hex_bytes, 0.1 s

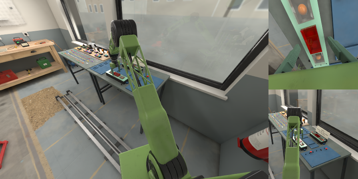R -216 575 941, 0 100 1, 65 -1 76, 91. Base. Head -16 42. Camera 1474, 0 67 74, 100 0 0

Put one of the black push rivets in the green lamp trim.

7C78BA7CD7E57F99841F8800800800800800
